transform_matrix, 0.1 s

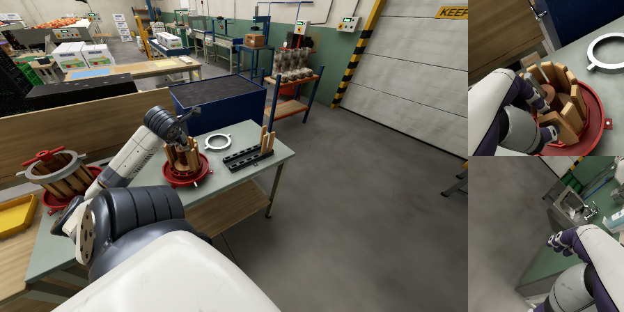R 490 -426 549, 0 0 -100, 100 0 0, 96, tips 15 -12 123, 21 106 124, 4 106 125, -13 107 122, -28 104 102. L 287 577 228, 24 -4 -97, -17 -99 0, 1, tips 16 -34 124, 17 -56 125, 7 -45 63, -10 -43 56, -22 -42 51. Head 50 43. Camera 103 63 649, 48 56 -68, 76 -65 0
right matrix: 0.000 1.000 0.001 0.490 1.000 0.000 0.001 -0.426 0.001 0.001 -1.000 0.549; gripper: 0.096; thumb: 0.015 -0.012 0.123; index: 0.021 0.106 0.124; middle: 0.004 0.106 0.125; ring: -0.013 0.107 0.122; little: -0.028 0.104 0.102
left matrix: 0.955 -0.169 0.243 0.287 -0.164 -0.986 -0.043 0.577 0.247 0.002 -0.969 0.228; gripper: 0.001; thumb: 0.016 -0.034 0.124; index: 0.017 -0.056 0.125; middle: 0.007 -0.045 0.063; ring: -0.010 -0.043 0.056; little: -0.022 -0.042 0.051
head: 0.865 0.742

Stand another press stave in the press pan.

right matrix: 0.000 1.000 0.000 0.491 1.000 0.000 0.000 -0.426 0.000 0.000 -1.000 0.548
left matrix: 0.956 -0.167 0.240 0.281 -0.162 -0.986 -0.041 0.596 0.244 0.000 -0.970 0.212; gripper: 0.000; thumb: 0.019 -0.051 0.119; index: 0.019 -0.041 0.119
head: 0.863 0.742
